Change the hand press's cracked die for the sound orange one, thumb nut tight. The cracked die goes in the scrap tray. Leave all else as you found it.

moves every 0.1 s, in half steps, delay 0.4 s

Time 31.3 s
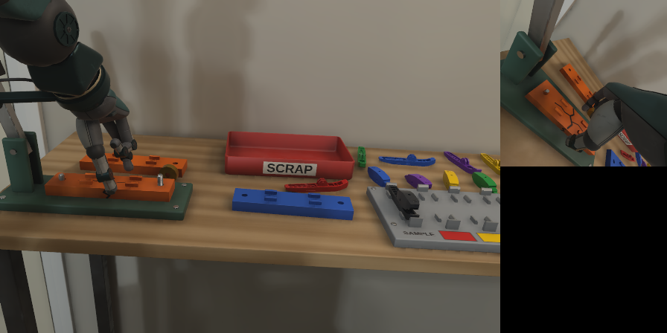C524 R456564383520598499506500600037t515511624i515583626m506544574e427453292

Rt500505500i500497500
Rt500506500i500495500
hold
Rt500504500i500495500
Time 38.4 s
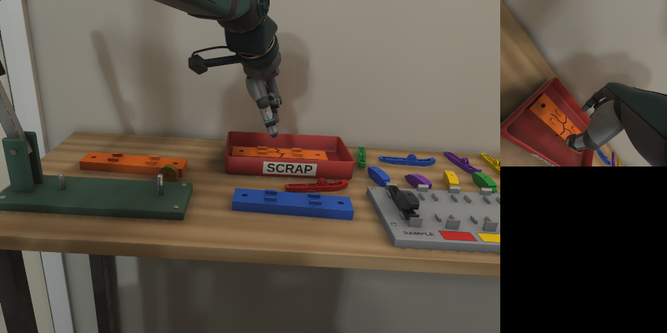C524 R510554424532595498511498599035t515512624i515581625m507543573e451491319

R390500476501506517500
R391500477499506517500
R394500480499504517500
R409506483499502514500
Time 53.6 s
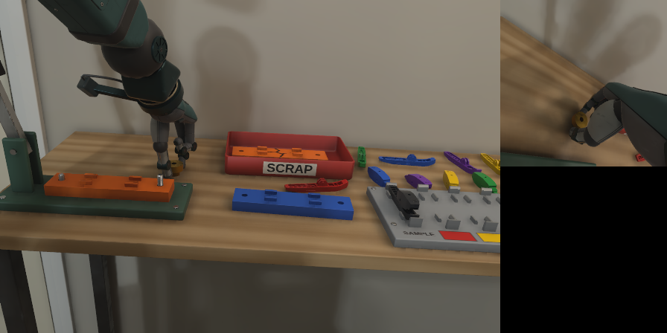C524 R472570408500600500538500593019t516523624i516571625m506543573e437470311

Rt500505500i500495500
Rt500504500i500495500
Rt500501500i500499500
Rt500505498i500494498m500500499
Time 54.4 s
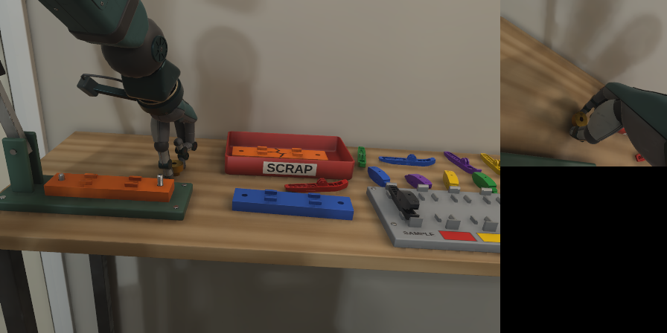C524 R472570408500600500538500593014t515526625i515568626m506543574e437470311

R500476500m500500497
R499462498500500500500m500500497
R499442493
R500430482m500500497
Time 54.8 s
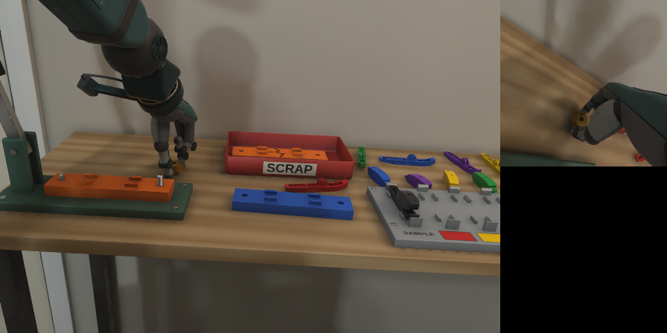C524 R472570408500600500537500593012t515528624i516566625m506544570e437470311

R498448449500502500500
R498476418500506500500m500500497
R499494406498506501500
R500500411498506501500
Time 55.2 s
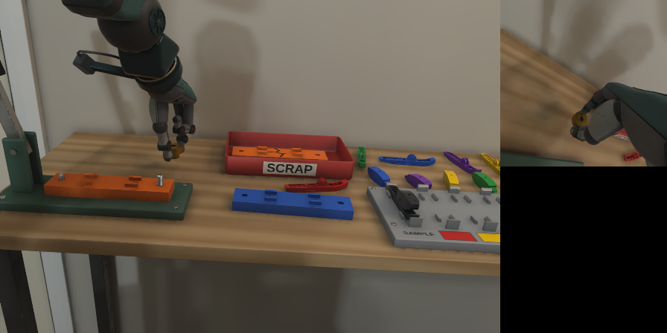C524 R472560407500600500537499593012t515528624i515566626m506544567e436466307

R499506435498506501500m500501499
R500510457
R502508480
hold
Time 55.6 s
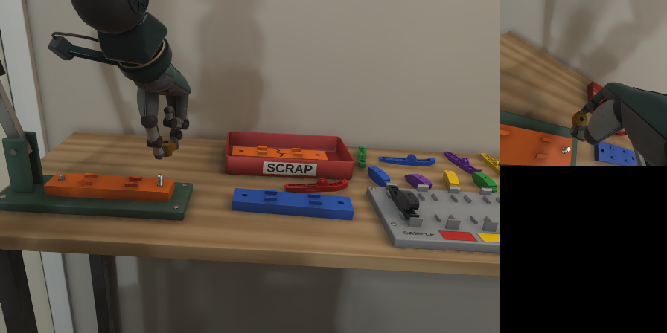C524 R471555390501600501541499591012t515528624i515566626m506544564e433456296

R500500500500500500500
hold
hold
R500504497
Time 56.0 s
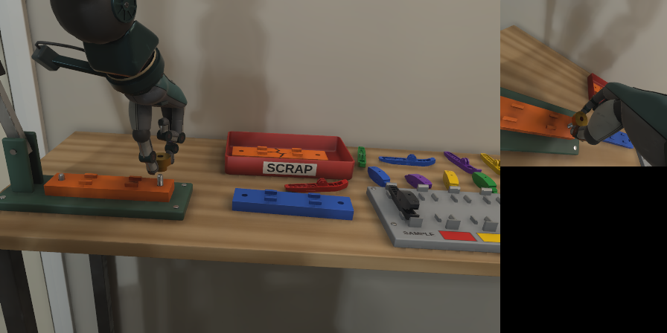C524 R471557382500600500543500590012t515528624i515566626m506545563e432453290

R500508497
R499508498
R498506501
R500504500
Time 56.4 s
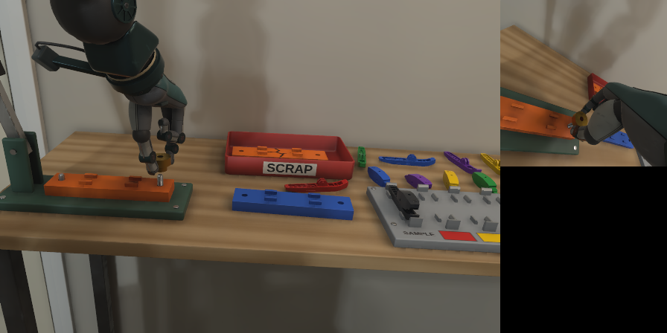C524 R471557382500600500543500590012t515528624i515566626m506545563e432453290

R502504499
R502508499
R500510500
R500512500
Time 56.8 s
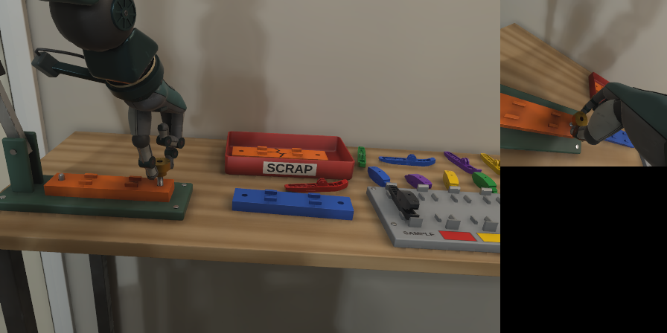C524 R471559382500600500543500590012t515528624i515566626m506545563e432453290

R500510500
R500506500
hold
hold
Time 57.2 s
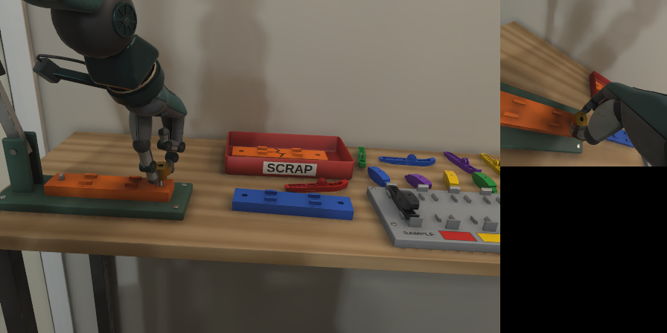C524 R471560382500600500543500590012t515528624i515566626m506545563e432454291

R500500500t500506499i501494499
R497498503t500501500i500500501
R482498510500496500500t500498500i500502500
R465500514500492500500t500496500i500504500
R464500494i500504499
R478500471m500499504
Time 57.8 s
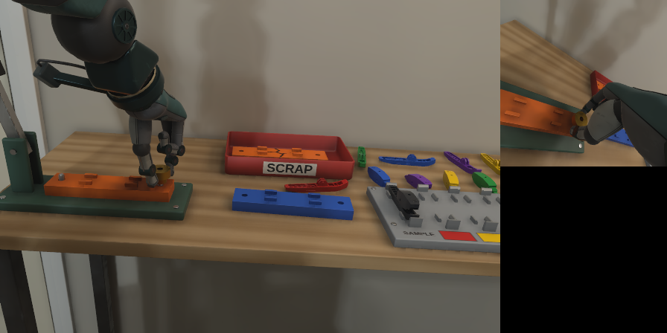C524 R471561382500600500543500590013t516527624i516566626m506545563e432454292

R509498474500504500500m500499507
R536500487498508501500t500499500i500501500m500499507
R547502478498510501500m500500505
R549502468500512500500
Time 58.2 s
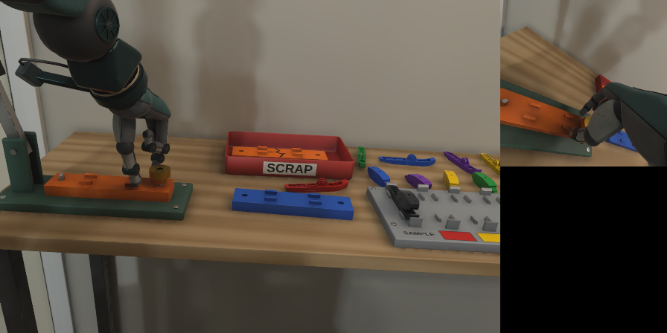C524 R465561382500600500539500592019t515524624i515570625m506545563e431453291

R545500506i499491499
R540500553
R507502552498496501500i500499500m500500501
R470500523500492500500m500500502
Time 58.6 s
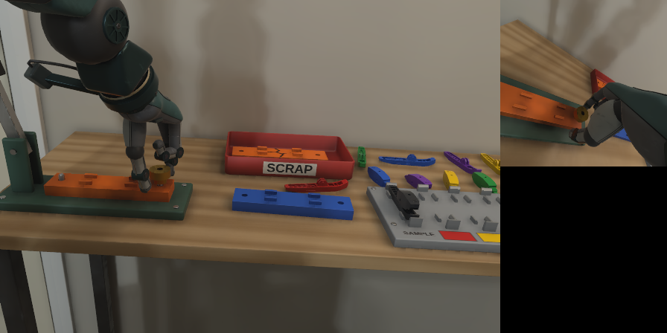C524 R472561378500600500544500590023t515523624i515578626m506543571e431453289

R453498519502490499500
R455500528502490499500t508501500
R457500492500494500500t510507500
R463498447t508512499
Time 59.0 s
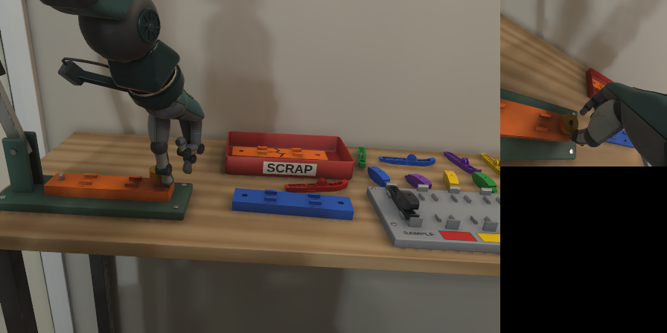C524 R476561385500600499545501589020t511522624i515571625m506543572e435456294

R497496447500504500500t502506500
R532500476500508500500t499501500
R548504480500512500500
R549502468498512501500t498498500i498495499
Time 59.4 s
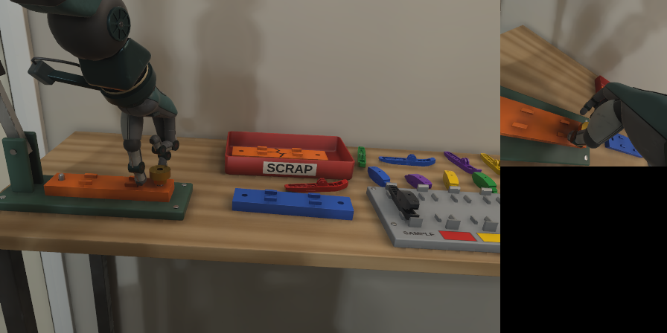C524 R466562384500600500539500592022t516520624i515571625m506543573e432455294

R546500505i499492499
R538500554i500494499
R506502553500496500500i500499500m500500501
R467500523502492499500i500501500
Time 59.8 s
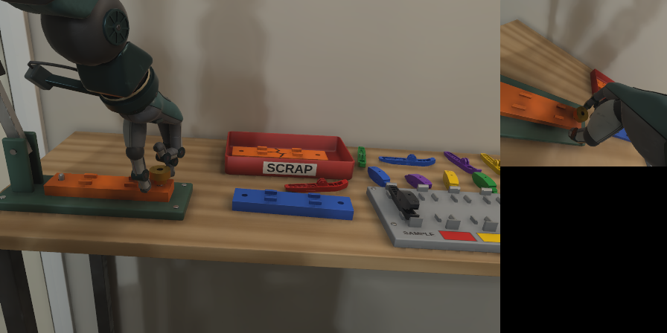C524 R472561378500600500544500590022t516523624i515577626m506543574e432453289

R453496519502490499500
R455500528500490500500t507502500
R458500491t509508500
R463498447t507512499
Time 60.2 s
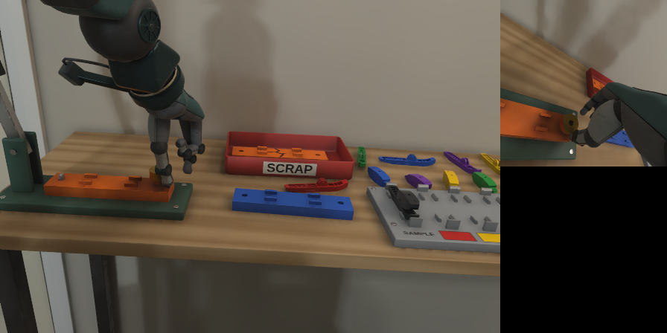C524 R476561385500600499544501590020t511521624i515571625m507543574e435456294

R496496449503504500500t502505500
R532500476500508500500t499501500
R547504478498512501500t498499500
R549502468498512501500i499495500
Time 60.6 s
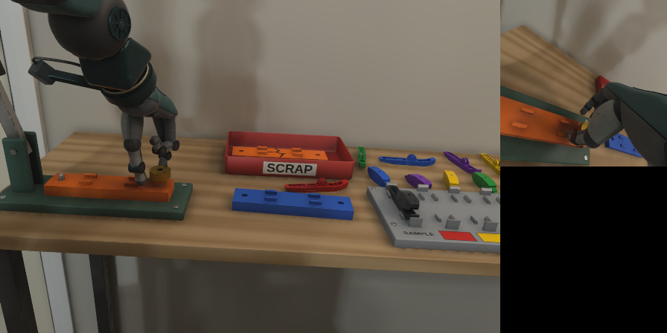C524 R467562384500600499539501592022t516521624i515572625m506543574e432455294

R546500505t499499500i500492499
R538502554i500493499
R506504553500496500500i500499500
R468500524502492499500
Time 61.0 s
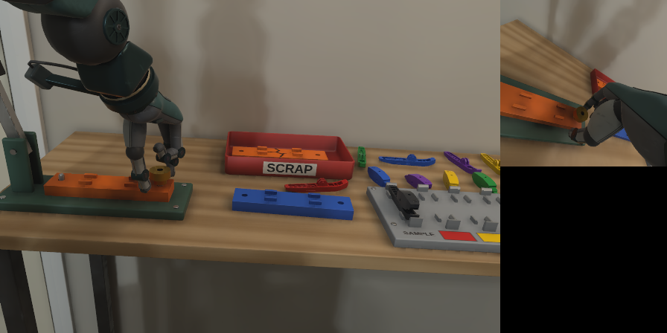C524 R472561378500600500545500589022t516523624i515578626m506543574e432453289

R453496519502490499500
R455498528500490500500t508502500
R457500492t510508500
R463498447t507512500
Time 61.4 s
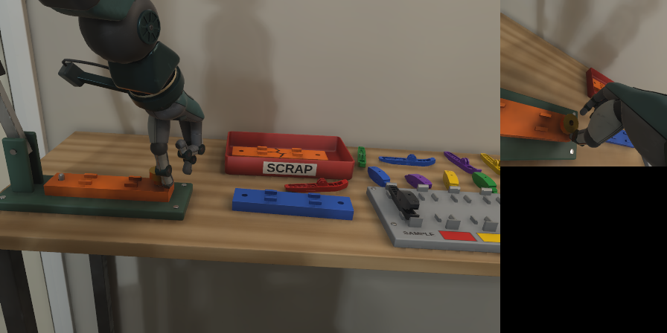C524 R476562385500600500545501590020t511522624i515571625m506543574e435456294

R496498446502504499500t502505500
R533500474500508500500t499501500
R548504480498512501500t498499500i499499500
R549502468498512501500i498495499
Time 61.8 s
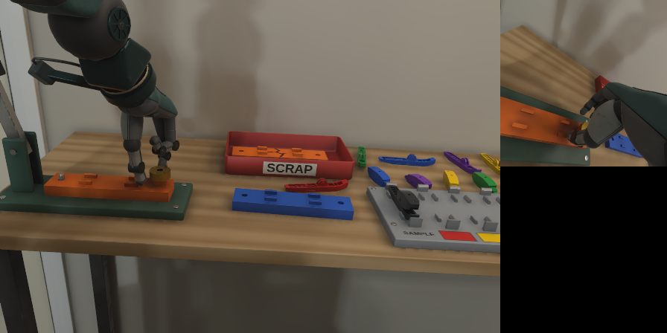C524 R466562384500600500539500592021t516521624i515571625m506543574e432455294

R546500505t499499500i499492499
R538500554
R506502553500496500500i500499500
R467500523500492500500i500501500
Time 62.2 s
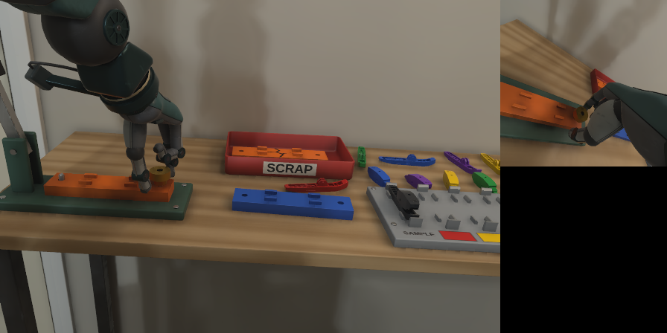C524 R472561378500600500545500590022t516523624i515577626m506543574e432453290

R453496519502490499500
R455500528502490499500t507501500
R457500492t510508500
R463498447t507512499
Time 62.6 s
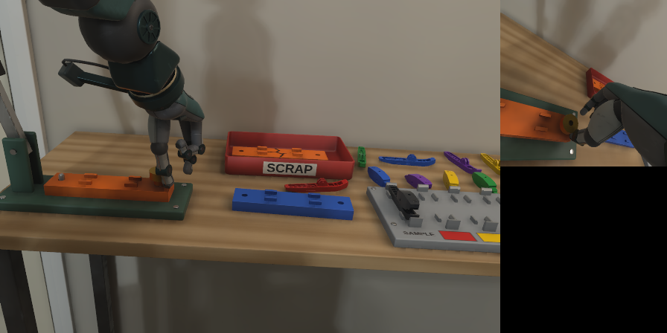C524 R476562385500600500544501590020t511522624i515571625m507543574e435456294

R497498447500504500500t502505499
R533500474498508501500t499501500
R548504480498512501500t498499501
R544502462498512501500i499494499
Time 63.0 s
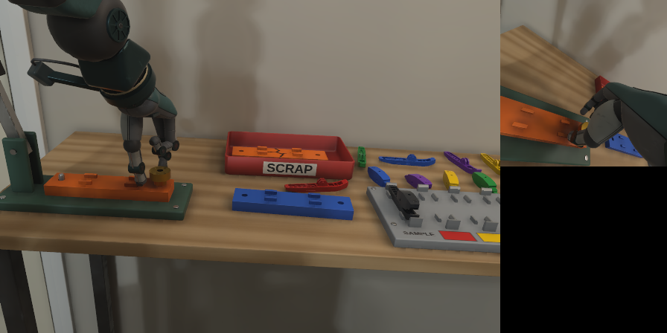C524 R466562384500600500539500592021t516521624i515572625m506543574e432455294

R525500468500508500500t499499500i500492499
Ri500493500
Ri500499500
Ri500501500
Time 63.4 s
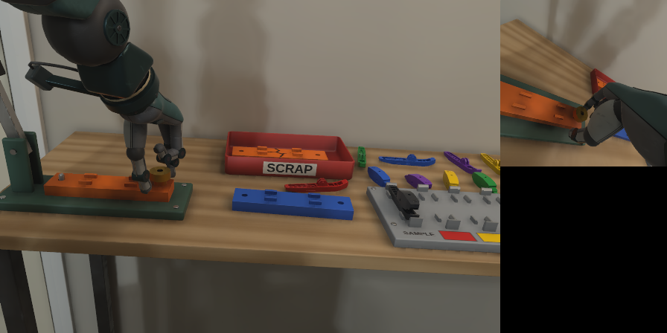C524 R472562378500600500545500590022t516523625i515578626m506543574e432453290

R505498506
R520500538
R529500567500498500500
R503502553500494500500
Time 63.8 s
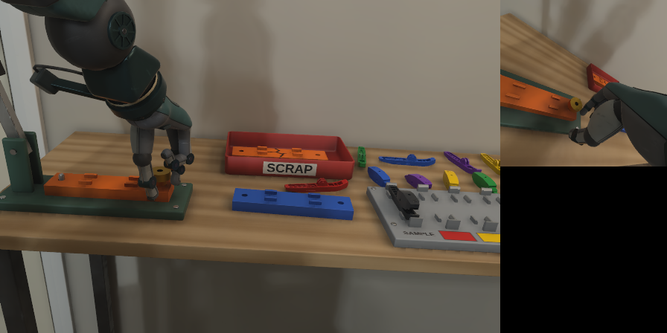C524 R474562375500600500547500588019t515522624i515570625m507543574e432452288

R467500523500492500500
R453498519500490500500
R455500528500490500500t507501500
R457500492t510508500
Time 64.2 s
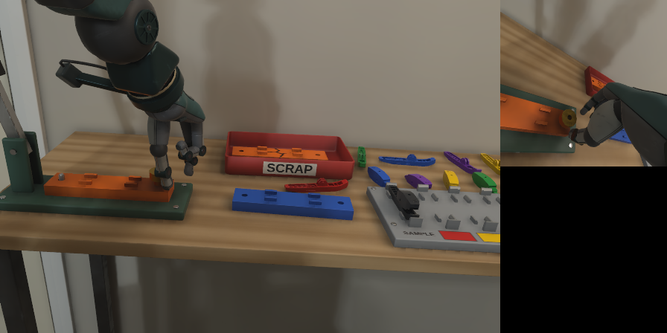C524 R478562384500600500546500589020t515522624i515571625m506543574e435455293

R463498447t508513499
R494496447501504502500t503506500
R532500476500508500500t499501500
R548504480500510500500t498499500
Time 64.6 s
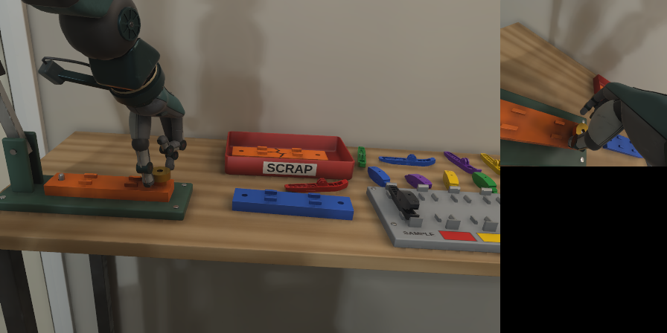C524 R469562387500600499539501592028t513514625i515571625m506543574e433456295

R549500468500512500500t498498500i499495500
R545498506i499492499
R538500554
R507504552498496501500i500499500
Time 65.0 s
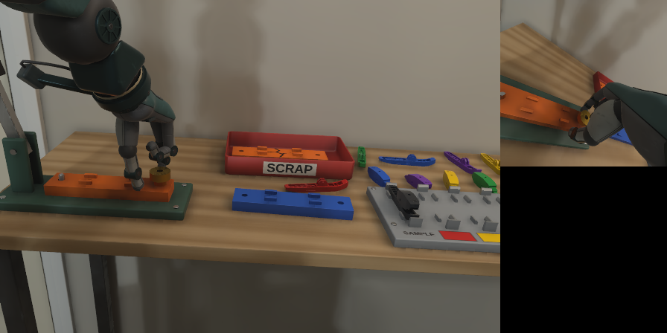C524 R469562380500600500542500591021t517524624i516577626m506543574e431453290

R469500522500492500500
R453498519502490499500i500501500
R455500528500490500500t507502500
R457500492500494500500t510508500
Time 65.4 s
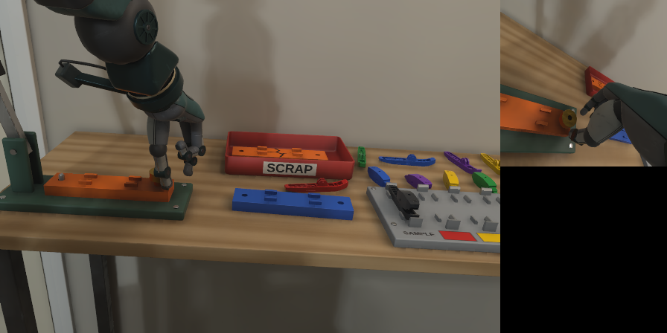C524 R478562384500600500546500589020t515522624i515570625m507543574e435455293

R463498447t507512499
R496496446501504502500t502506500
R532500476500508500500t499501500
R548504480498510501500t498499500
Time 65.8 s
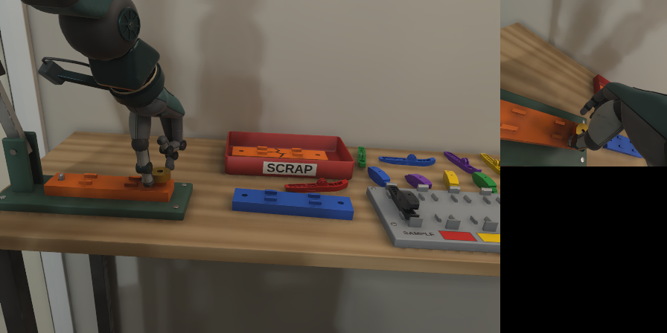C524 R469562387500600499540501592027t513515625i515571625m507543574e433456295

R546502461498512501500i499494500
R527498467500508500500t499499500i500492499
R511500488i501493499
Ri500499500
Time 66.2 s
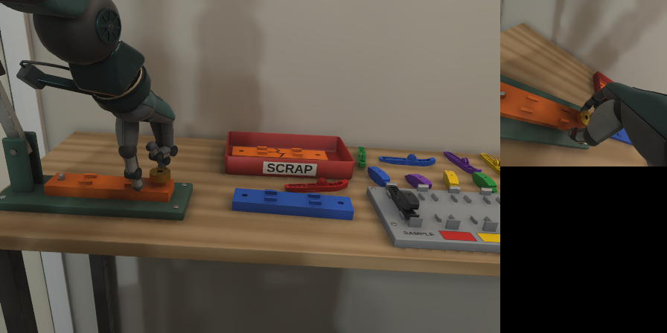C524 R469562380500600500542500591021t516524624i516577626m506543574e431453290

Ri500501500
R504498505
R518500537i500501500
R527502566
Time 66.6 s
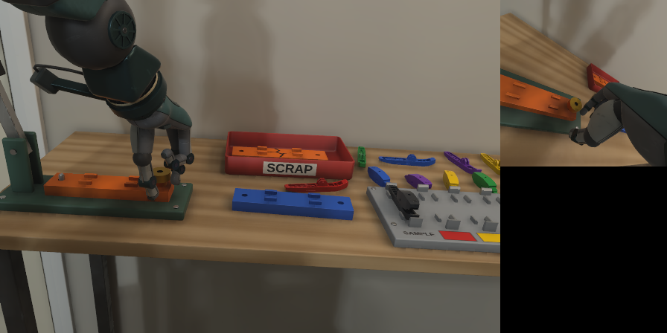C524 R474562375500600500546500589019t515522624i515570625m506543574e432452288

R501502554500496500500
R465500524502492499500
R453496519502490499500
R455498528500492500500t508501500
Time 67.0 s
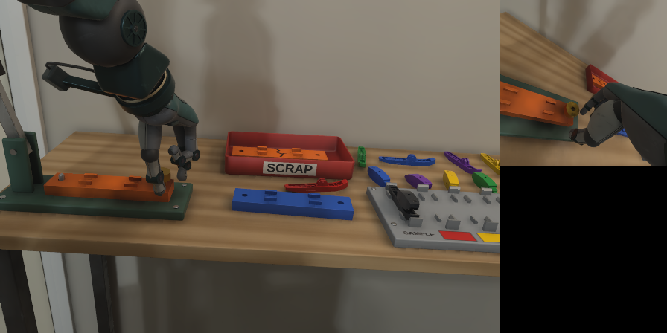C524 R476562380500600500546500589020t515522624i515571625m506543574e434453290

R457500492501494502500t510507500
R463500447t508512499
R496498446502504499500t502506500
R532500476500508500500t499501500
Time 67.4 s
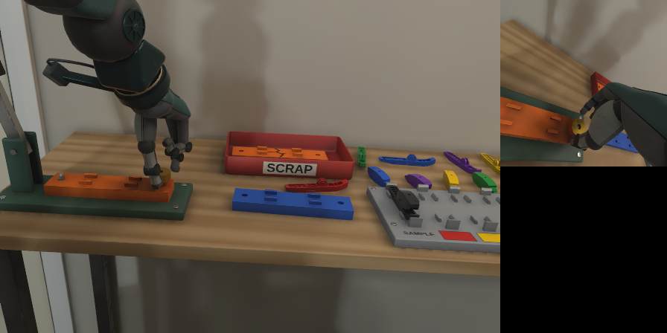C524 R471562386500600499541501591029t509513624i515571625m506543574e434456295

R548502480498512501500t498499501
R549500468498512501500t498498500i498495499
R546500505i499492499
R538502554i500494500
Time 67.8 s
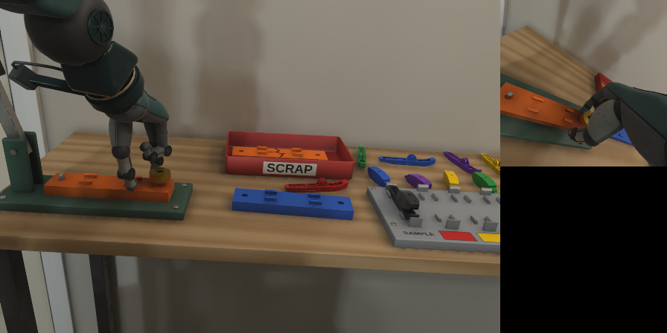C524 R466562380501600501541499591020t518524624i517575626m506543574e430453290

R506504553500496500500i500499500
R468500524500492500500
R453496519502490499500
R457498526502490499500t507502500
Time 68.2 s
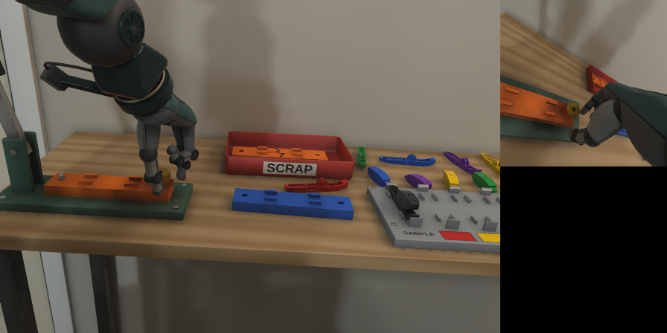C524 R476562380500600500546500589020t516522624i515571625m506543574e434453290

R458498491t509508500
R463498447t507512500
R496498449500504500500t502506500
R532500476500508500500t499501500
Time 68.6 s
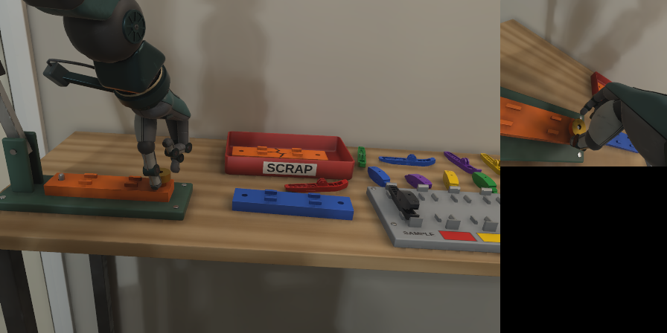C524 R471562386500600499541500591029t509513624i515571625m507543574e434456295

R549504477498512501500t498499500
R551502467498512501500t498498500
R549500505i499491499
R541500554
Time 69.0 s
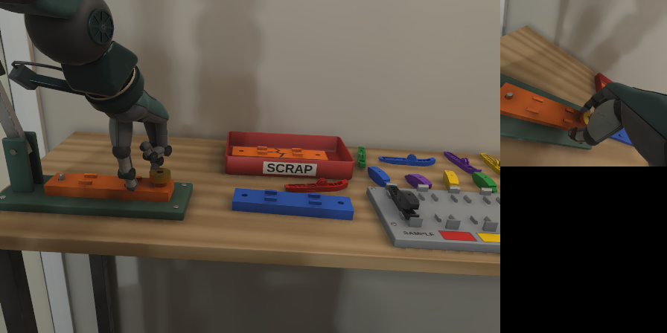C524 R466562380501600500541499591020t517524624i516574626m506543574e430453290

R506502553500496500500i500499500
R467500523500492500500
R453496519502490499500
R455498528502492499500t506502500i500501500
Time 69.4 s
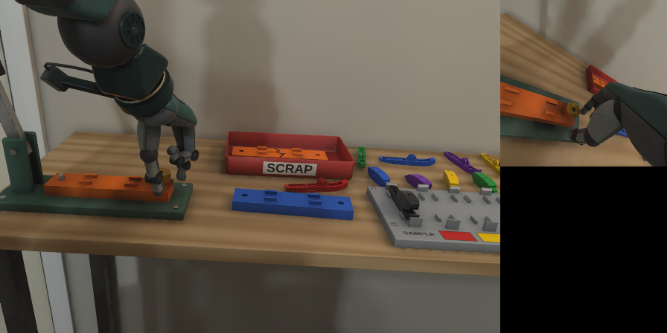C524 R476562380500600500546500589020t515522624i515571625m506543574e434454290

R455500494501494502500t512507500
R459498449t515513500
R497498447500504500500t505507499
R536500474500510500500t500502500
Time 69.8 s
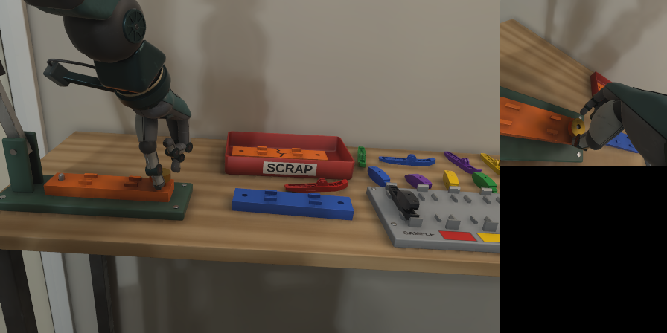C524 R471562386500600500541500591028t502514624i515571625m507543574e434456295

R550504478498512501500t498499500
R549502468498512501500t498498501i499494500
R546498505i500491499
R538498554t499499500
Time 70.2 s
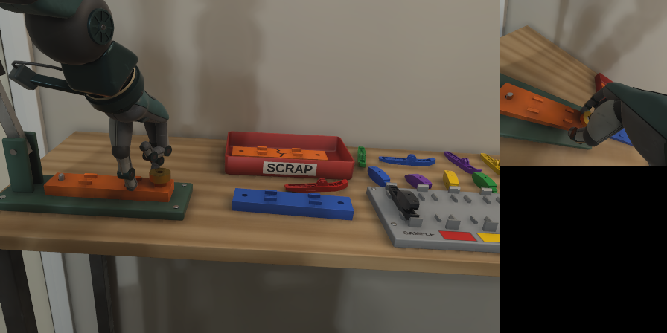C524 R467561380500600500541499591020t518524624i516575626m506543574e430453290

R506502553500496500500i500499500
R469500519500490497500i500502501
R461496491498482491500
R473496484494474484500t508500501
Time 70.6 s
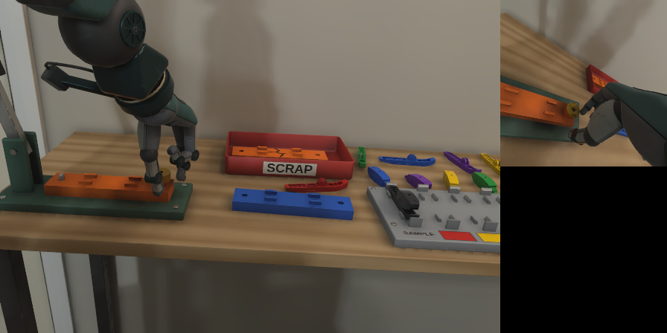C524 R476562380500600500547500588020t516522625i515570625m506543574e434454290

R487498488494470481500t506502500
R492500494494470481500t503502500
R494500500496472480500t500501500
R496500501496474480500t499500500
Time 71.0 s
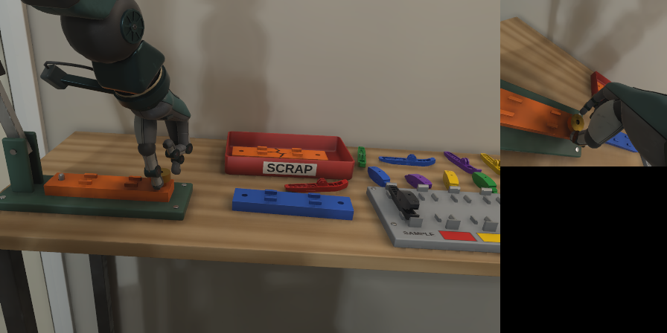C524 R472562383504600498538500593022t513521624i515572626m506543574e433455293

R497500500497484487500
R498500501499494496500
Rt499500500
R500500500
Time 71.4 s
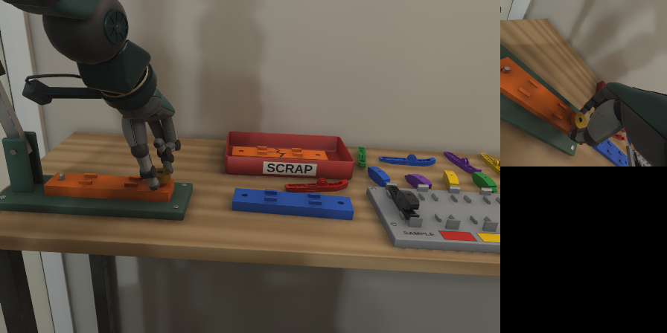C524 R471561382520598497517500599020t516523624i515572626m506543574e432454292

Rt500505500i500493499
Rt500505500
Ri500494500
Ri499500500
Rt500509498i501490498m500500499
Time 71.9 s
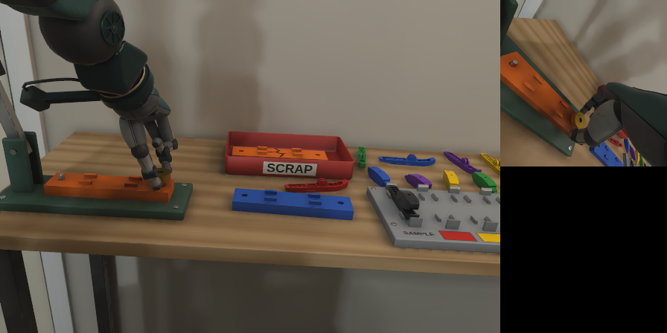C524 R471561382523597497512500599020t515522624i515572626m506543574e431454292

Rt501519494i503480493m500500497
Rt503528490i505472489
Rm500500497
R497498500498502501500t503529489i505471488m500500497
R497500500501510510500i504471487m500500497
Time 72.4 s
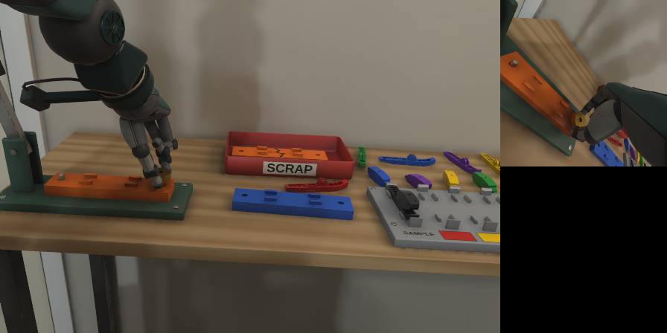C524 R471561382523597497512500599012t515527624i515567626m507543574e431454292

R498500501503520516500m500500497
R500498500504526520500m500500497
R502498499505530522500
R502498499507530520500t506529488i505472488m500500497
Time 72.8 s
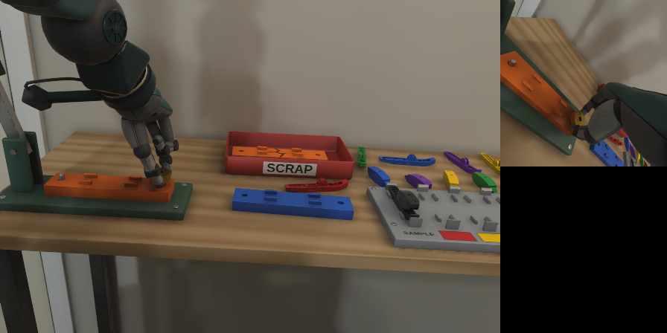C524 R471562382522598497514500599010t515529624i515565625m507544570e431454292

R502498499508530519500
R502498499508530519500t509528489m500501497
R502498499508530519500
R502500499511530519500t511528489
